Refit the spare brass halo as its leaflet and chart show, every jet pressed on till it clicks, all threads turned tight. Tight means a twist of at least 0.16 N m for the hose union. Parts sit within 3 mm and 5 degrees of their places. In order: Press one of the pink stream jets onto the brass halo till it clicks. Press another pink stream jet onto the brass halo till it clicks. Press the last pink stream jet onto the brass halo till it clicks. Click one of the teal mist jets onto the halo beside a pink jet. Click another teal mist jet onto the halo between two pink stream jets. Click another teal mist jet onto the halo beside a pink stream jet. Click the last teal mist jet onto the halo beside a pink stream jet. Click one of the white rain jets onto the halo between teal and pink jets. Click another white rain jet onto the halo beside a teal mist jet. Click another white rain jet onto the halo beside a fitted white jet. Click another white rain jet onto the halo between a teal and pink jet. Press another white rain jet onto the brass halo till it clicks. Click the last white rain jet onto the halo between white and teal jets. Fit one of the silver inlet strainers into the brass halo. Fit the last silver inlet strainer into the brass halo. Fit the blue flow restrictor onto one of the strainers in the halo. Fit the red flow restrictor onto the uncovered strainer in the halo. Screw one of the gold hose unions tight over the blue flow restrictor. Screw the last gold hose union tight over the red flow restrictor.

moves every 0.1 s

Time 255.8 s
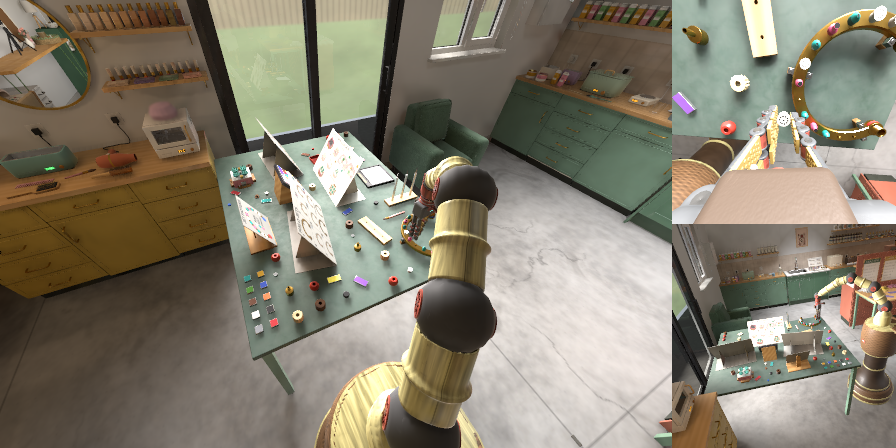C546 R588699423499600499586501551019e560575335

R531519520501503499500
R517523512
R506520504501501499500
R501514500
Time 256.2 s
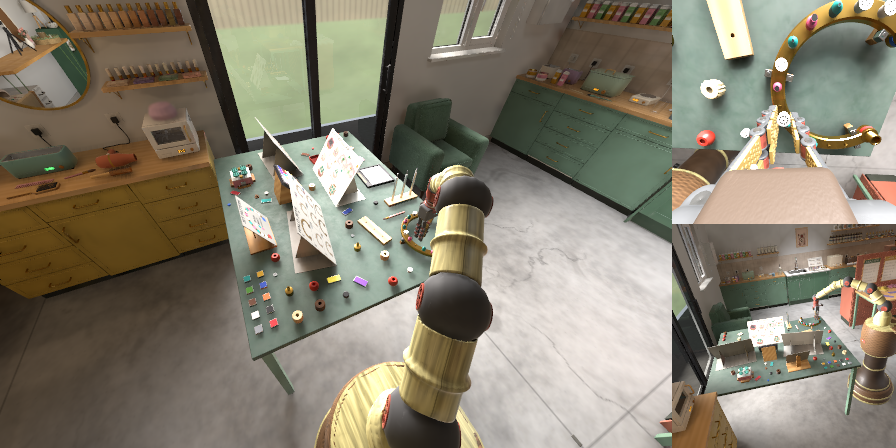C546 R594708427500600499587501549019e565585341

R499508499
R499505499
R499502499
hold
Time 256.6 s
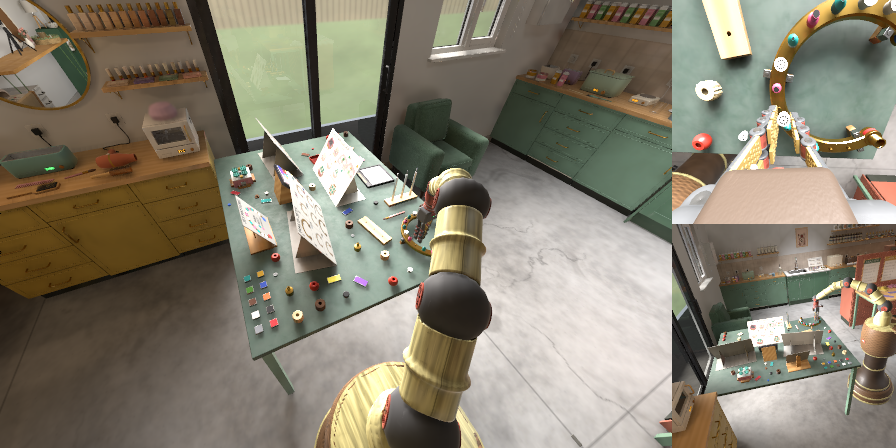C546 R595711428500600499587500549019e566587342

hold
hold
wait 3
R498497498
hold
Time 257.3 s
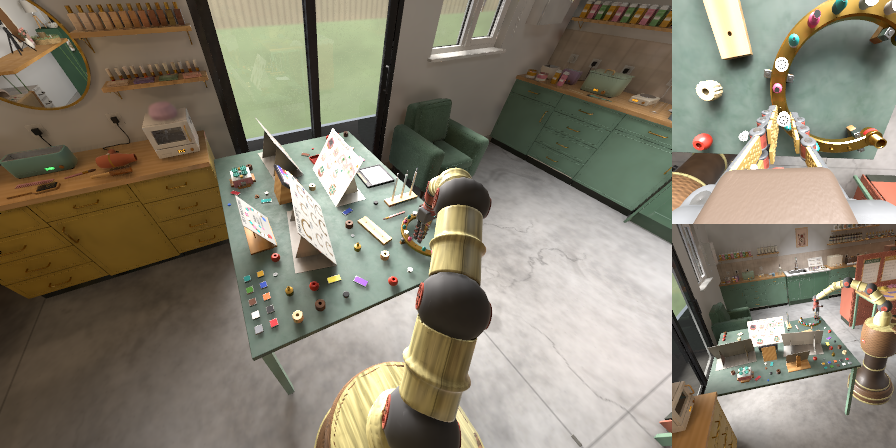C546 R594711427500600500587500549019e565587342

hold
hold
hold
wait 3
R497507498
